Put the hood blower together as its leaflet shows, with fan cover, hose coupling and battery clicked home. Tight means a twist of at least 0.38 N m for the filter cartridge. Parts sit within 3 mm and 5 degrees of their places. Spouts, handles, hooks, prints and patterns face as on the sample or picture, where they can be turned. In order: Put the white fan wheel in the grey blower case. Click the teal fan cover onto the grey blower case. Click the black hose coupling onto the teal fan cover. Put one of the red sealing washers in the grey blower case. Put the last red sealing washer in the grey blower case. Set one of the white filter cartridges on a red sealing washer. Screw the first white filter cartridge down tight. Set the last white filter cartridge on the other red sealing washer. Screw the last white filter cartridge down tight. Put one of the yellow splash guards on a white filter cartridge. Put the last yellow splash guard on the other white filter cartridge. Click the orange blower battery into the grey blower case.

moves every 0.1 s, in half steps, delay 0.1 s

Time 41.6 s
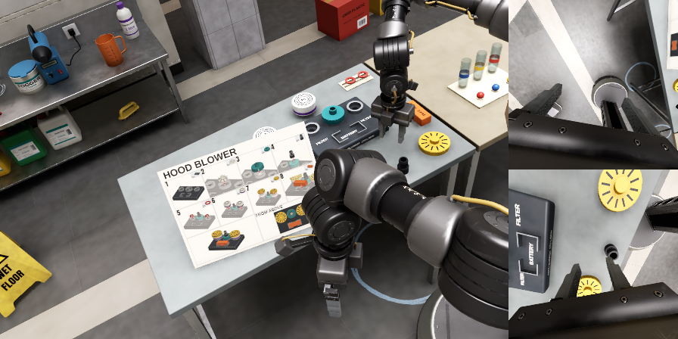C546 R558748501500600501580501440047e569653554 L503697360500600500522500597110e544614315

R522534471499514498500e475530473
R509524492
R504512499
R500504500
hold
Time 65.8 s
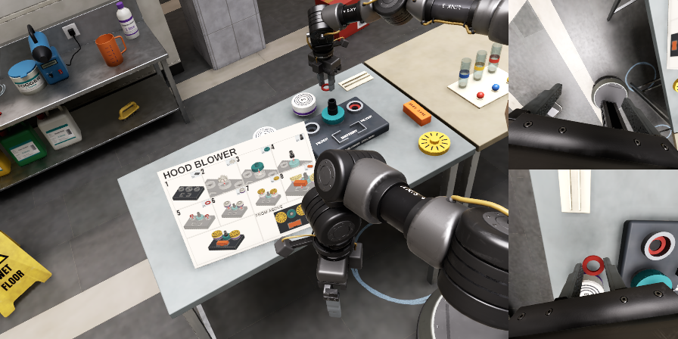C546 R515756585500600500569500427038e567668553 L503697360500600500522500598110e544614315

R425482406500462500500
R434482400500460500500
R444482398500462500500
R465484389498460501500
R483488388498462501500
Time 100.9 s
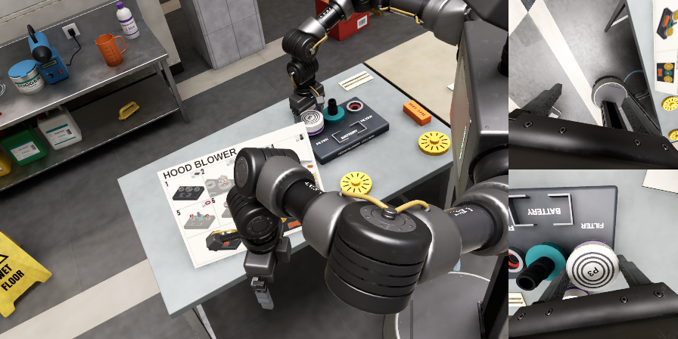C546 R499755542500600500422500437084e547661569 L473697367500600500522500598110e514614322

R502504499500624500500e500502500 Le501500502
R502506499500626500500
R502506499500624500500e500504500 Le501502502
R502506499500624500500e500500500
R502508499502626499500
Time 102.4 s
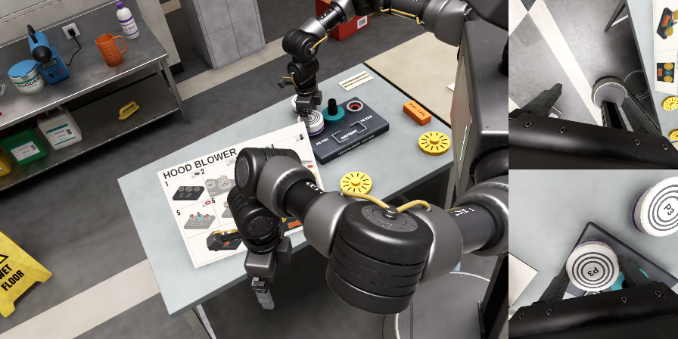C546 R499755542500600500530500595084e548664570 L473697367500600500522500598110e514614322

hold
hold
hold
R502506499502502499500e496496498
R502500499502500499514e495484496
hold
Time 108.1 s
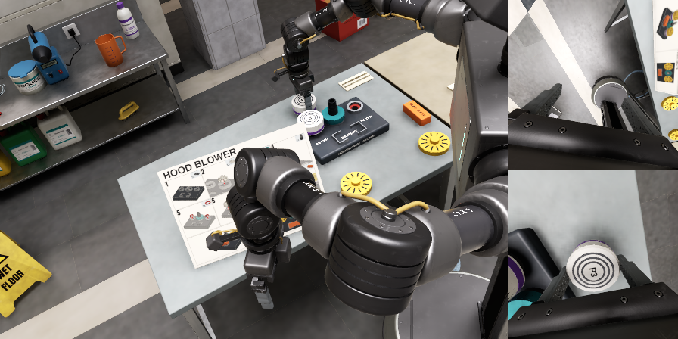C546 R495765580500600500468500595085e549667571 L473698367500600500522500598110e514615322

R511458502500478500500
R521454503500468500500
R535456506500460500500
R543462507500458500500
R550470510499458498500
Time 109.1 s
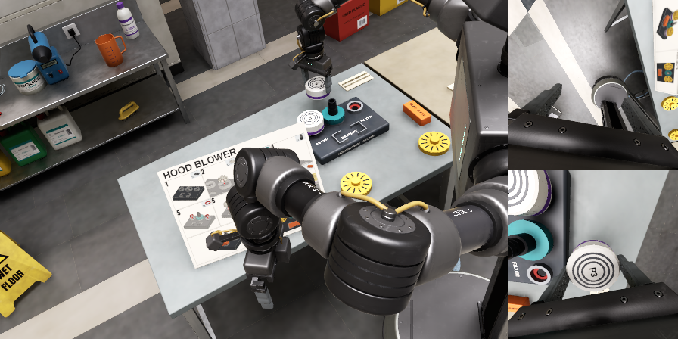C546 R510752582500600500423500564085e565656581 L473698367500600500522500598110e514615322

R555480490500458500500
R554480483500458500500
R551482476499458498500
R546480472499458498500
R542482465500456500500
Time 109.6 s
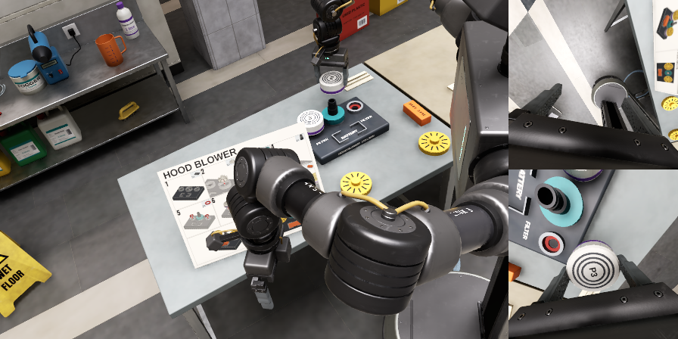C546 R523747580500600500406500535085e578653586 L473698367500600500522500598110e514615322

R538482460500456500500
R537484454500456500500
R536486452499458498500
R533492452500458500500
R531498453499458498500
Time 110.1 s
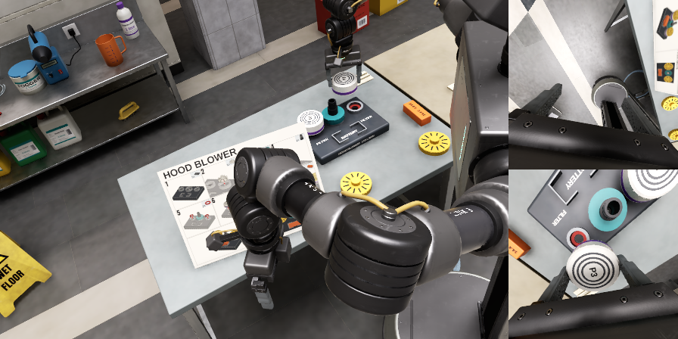C546 R532743571500600500400500500085e585652588 L473697367500600500522500598110e514615322

R528512460500460500500
R522524471499464498500
R513530484500474500500
R506526494500484500500
R501516497498494501500
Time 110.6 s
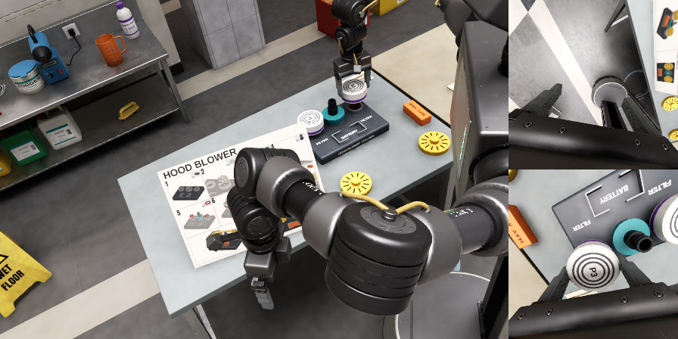C546 R538747563500600500404501470085e586654588 L473697367500600500522500598110e514615322

R500510500
hold
R500502500
hold
hold
R499508498
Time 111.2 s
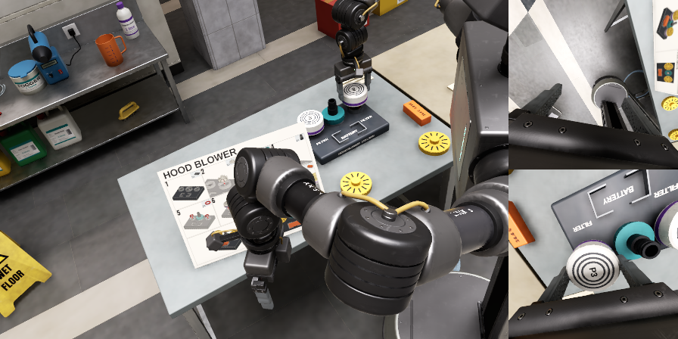C546 R538749563500600500405500468085e586655588 L473697367500600500522500598110e514615322

R501516497
R501518497
R501514497
R500510500e497512499
R500508500
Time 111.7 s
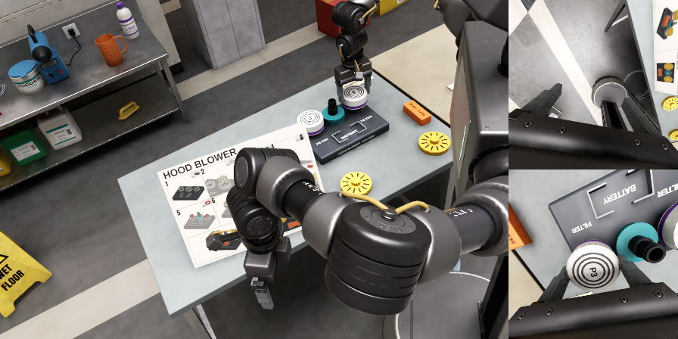C546 R538752562500600500405500468085e585656588 L473698367500600500522500598110e514615322

R500504500
R502504499
hold
hold
R502504499500540500500
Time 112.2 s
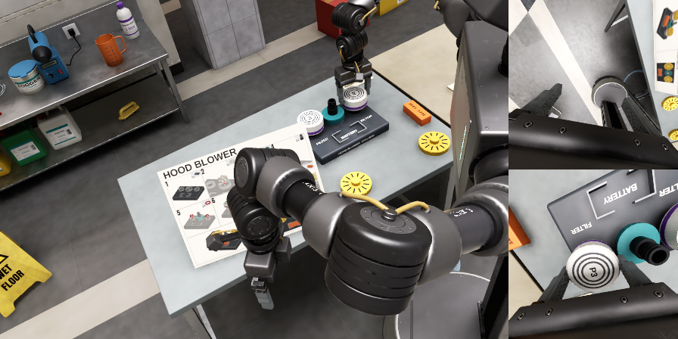C546 R538753562500600500405500468085e586658589 L473698367500600500522500598110e514614322

R502504499500582500500
R502502499500610500500
R502502499500616500500
R502502499500616500500e500500500
R502500499500616500500
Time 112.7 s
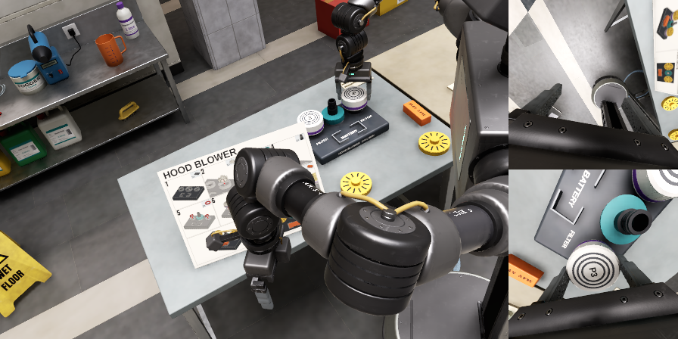C546 R538753562500600500406500534085e586659589 L473698367500600500522500598110e514615322

R502500499500616500500
R502500499500618500500
R502500499500616500500
R502500499500616500500e496498498
R503500498500616500500
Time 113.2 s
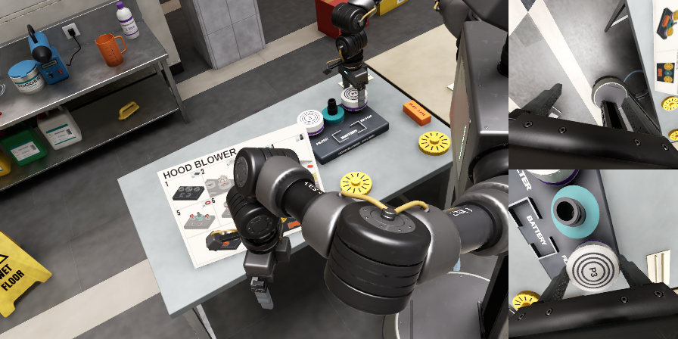C546 R538753562500600500471500596085e586660589 L473698367500600500522500598110e514614322

R502500496500616500500
R502500496500616500500
R502500496500608500500
R501500497500574500500
hold
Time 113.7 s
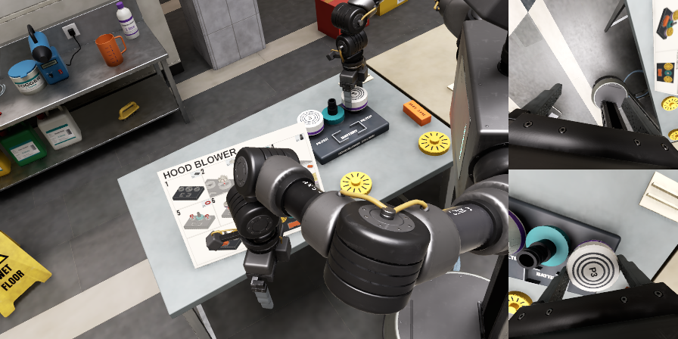C546 R538753562500600500557500582085e586660589 L473697367500600500522500598110e514614322

R501500497500508500500
hold
hold
R501500497500500500513
hold
hold
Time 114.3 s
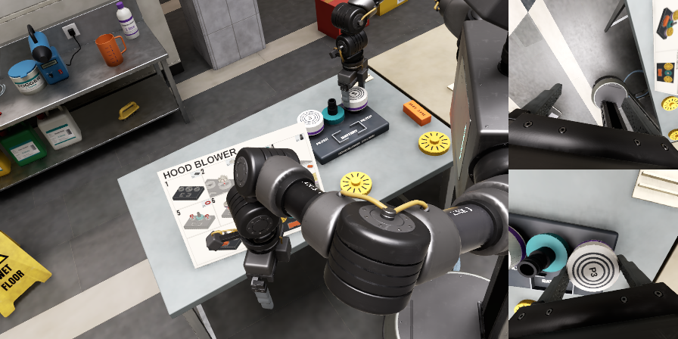C546 R538753563500600500564500577085e586661589 L473697367500600500522500598110e514614322

hold
R500500500500476500500
R500500500500434500500e496494498
R500500500500396500500
R500498500500380500500
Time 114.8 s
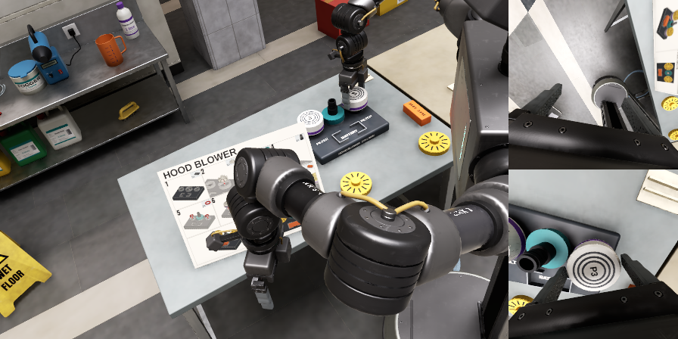C546 R538754562500600500551500586098e586661589 L473698367500600500522500598110e514614322

R500498500500376500500e496494498
R500500500500378500500
R500500500500378500500
R503500501500376500500
R502500499500378500500e496494498
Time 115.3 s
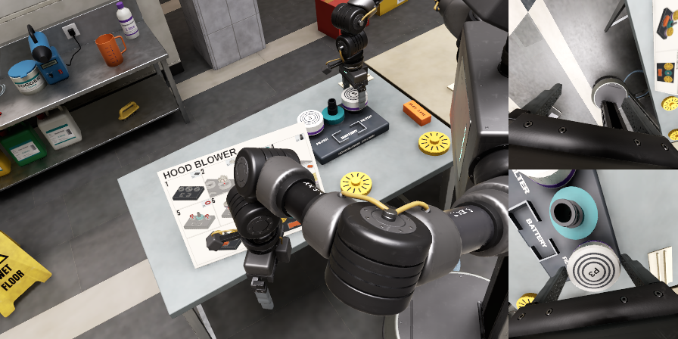C546 R538754562500600500457500590098e586660589 L473697367500600500522500598110e514615322

R502500499500376500500
R500500500500378500500
R500500500500376500500
R500500500500378500500e496494498
R500500500500378500500
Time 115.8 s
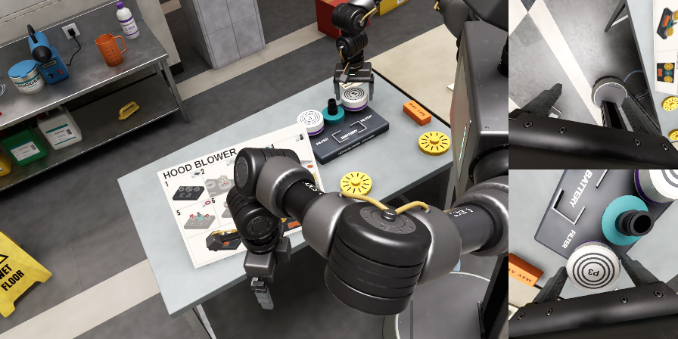C546 R538754562500600500401500514098e586659589 L473698367500600500522500598110e514614322

R500498500500376500500
R500498500500376500500e496496498
R500500500500378500500
R500500500500378500500
R501500502500376500500e496492498
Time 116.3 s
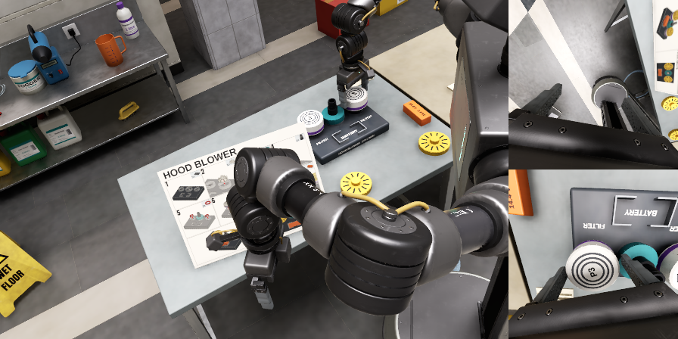C546 R538753562500600500433500425098e585658588 L473697367500600500522500598110e514615322

R500500500500376500500
R500500500500378500500e504504502
R500500500500378500500
R500500500500378500500
R500498500500378500500
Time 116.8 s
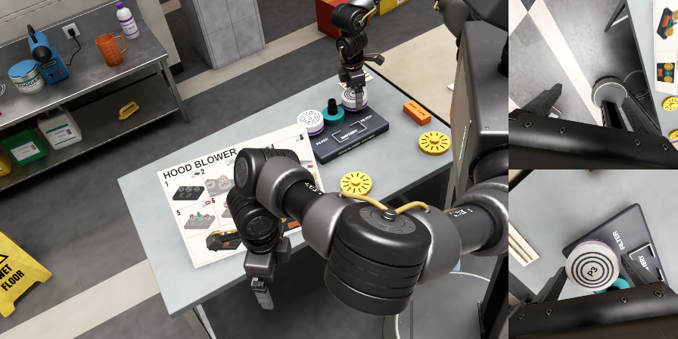C546 R538754562500600500526500403098e585658588 L473698367500600500522500598110e514615322

R502500499499378498500
R502500499499376498500e497496499
R500500500500376500500
R500498500500378500500
R500500500500402500500e500494500
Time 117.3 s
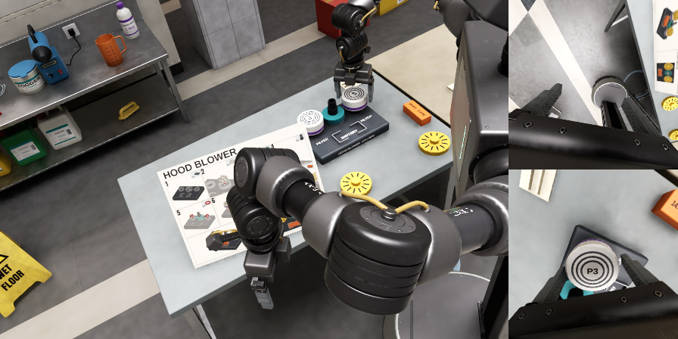C546 R538754562500600500595500468098e585658588 L473697367500600500522500598110e514614322

R500500500500442500500
hold
hold
R500500500500500500460
R500500500500500500460
R500500500500500500460
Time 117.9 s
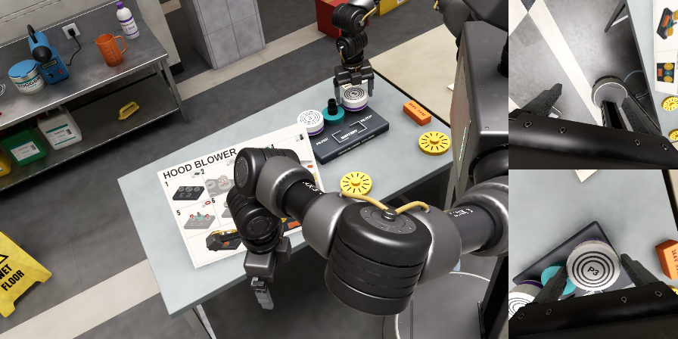C546 R538753562500600500599500513098e585657588 L473698367500600500522500598110e514615322

R500500500500502500460
R500498500500502500460
R500498500500500500490
R500500500500524500490
R500500500500566500490
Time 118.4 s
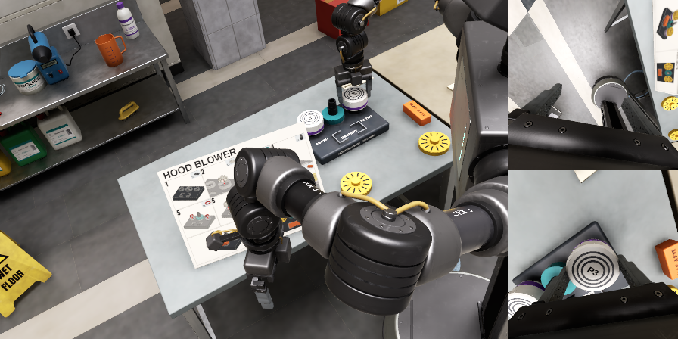C546 R538754562500600500599500512084e585657588 L473698367500600500522500598110e514615322

R500500500500602500500
R500500500500620500500e500502500
R500500500500622500500
R500500500500624500500
R502500499500624500500
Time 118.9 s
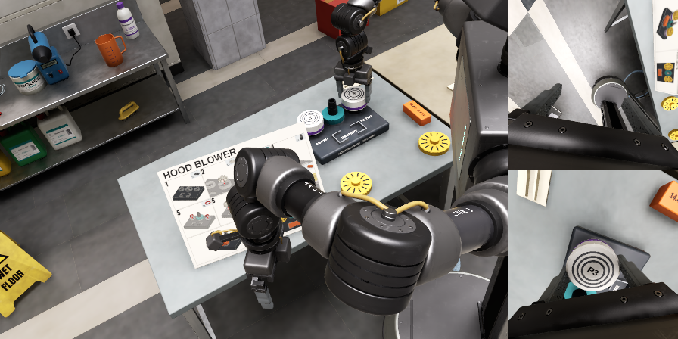C546 R538754562500600500582500443084e585658588 L473697367500600500522500598110e514614322

R502500499500624500500e504498502
R502500499500624500500
R502500499500624500500
R502500499500622500500
R502500499500624500500
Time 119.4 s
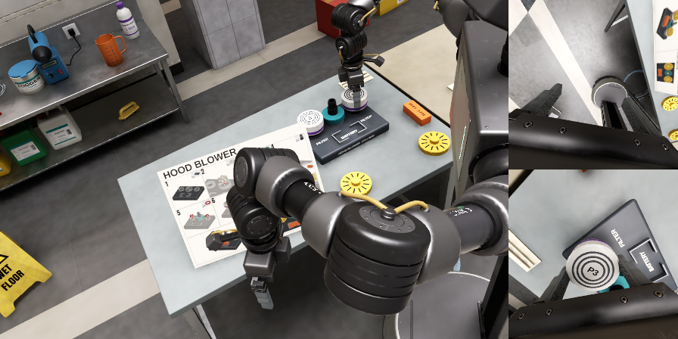C546 R538754562500600500498500400084e585659589 L473698367500600500522500598110e514614322

R501500497502624499500e498500501
R501500497502622499500
R501500497502622499500
R501500497502622499500
R501500497502624499500e497500499
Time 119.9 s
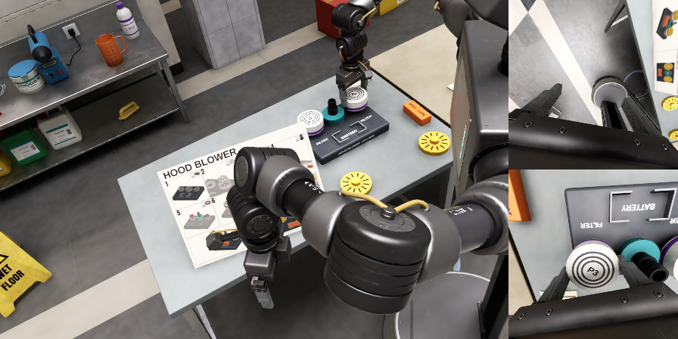C546 R538754563500600500415500447084e586660589 L473697367500600500522500598110e514614322

R501500497502624499500
R501500497502622499500
R501500497502622499500
R501500497502622499500e493502497
R501500497501622497500
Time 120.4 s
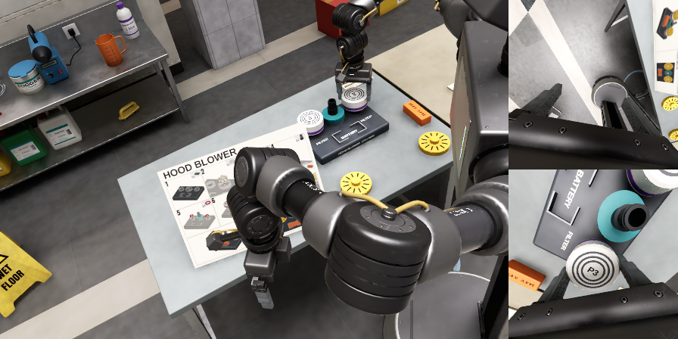C546 R538754563499600500405500532084e587661589 L473697367500600500522500598110e514615322

R501500497501622497500
R499500498501624497500
R499500498499624498500e497498499
R499500498499622498500
R499500498499624498500
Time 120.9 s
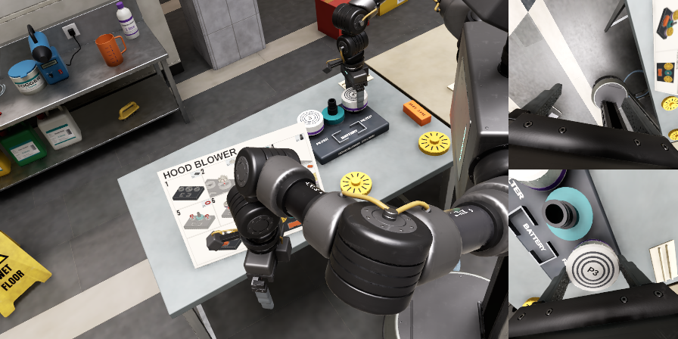C546 R538754562499600500484500599084e587662589 L473697367500600500522500598110e514615322

R499500498499622498500
R499500498499600498500
R499500498499558498500
hold
hold
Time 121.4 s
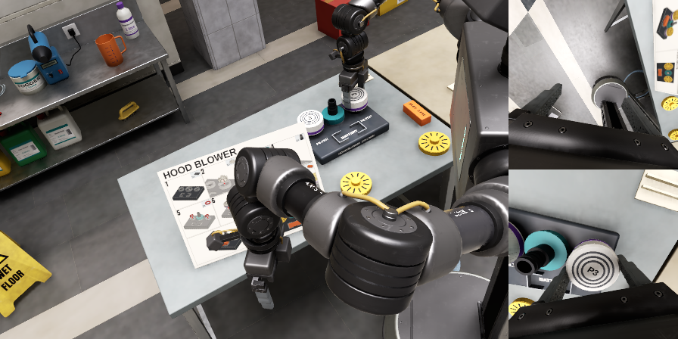C546 R538754562500600500562500579084e587663589 L473697367500600500522500598110e514615322

hold
R499500498499500498514
hold
hold
hold
R500500500500494500500
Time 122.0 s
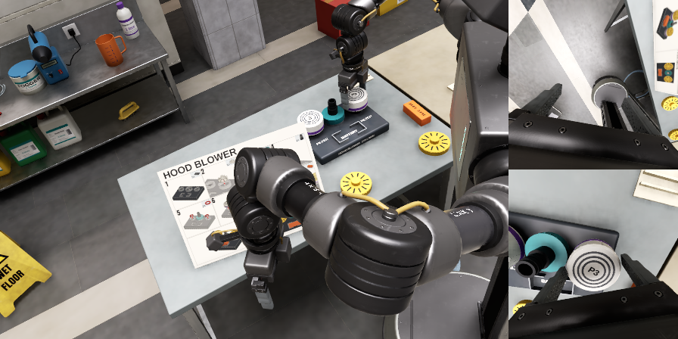C546 R538754562500600500563500578098e587663589 L473698367500600500522500598110e514615322

R501498502500456500500e500494500
R501498502500414500500
R500498500500386500500
R502502499500380500500e496492498
R500500500500376500500
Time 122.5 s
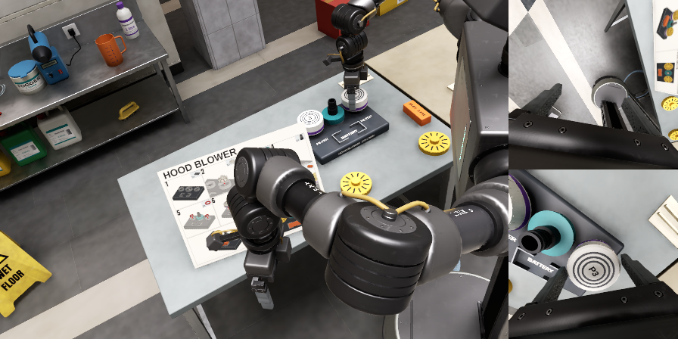C546 R538754562500600500515500599098e586662589 L473697367500600500522500598110e514615322

R500500500500376500500
R500500500500378500500
R500500500500376500500
R500500500500376500500e496494498
R500500500499376498500
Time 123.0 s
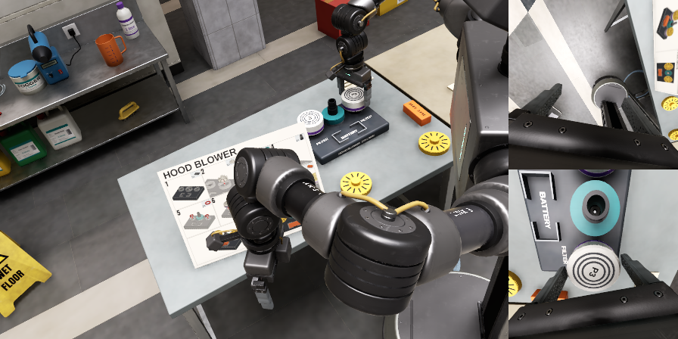C546 R538754562500600500426500567098e586661589 L473698367500600500522500598110e514614322

R500498500500378500500
R502498499500376500500
R502500499500376500500e501492502
R500500500500378500500
R500500500500378500500
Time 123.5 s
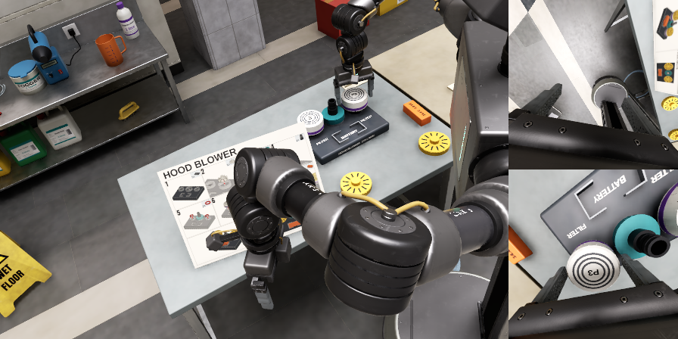C546 R538754562500600500403500475098e586660589 L473697367500600500522500598110e514614322

R500500500500378500500
R500500500500376500500
R500500500500376500500e496494498
R501500502500376500500
R500500500500378500500
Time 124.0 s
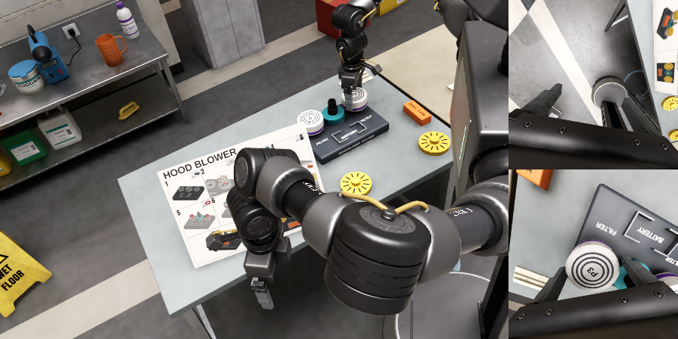C546 R538754562500600500467500405098e586660589 L473698367500600500522500598110e514614322

R500498500500376500500
R500500500500376500500e496494498
R500500500500376500500
R500500500499376498500
R502500499499378498500
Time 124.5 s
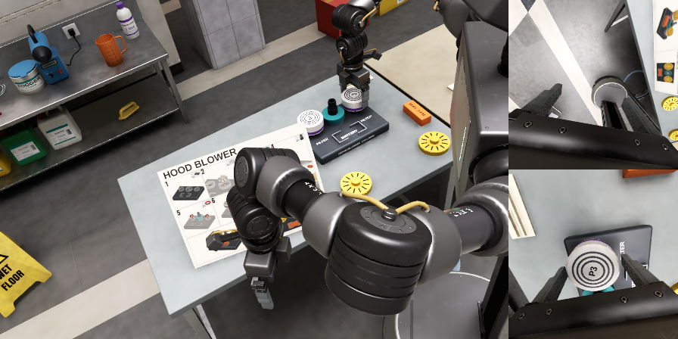C546 R538754562500600500561501421098e585658588 L473697367500600500522500598110e514615322

R500500500500378500500e500494500
R500500500500378500500
R500498500500384500500
R502500499499422498500
R502500499500462500500
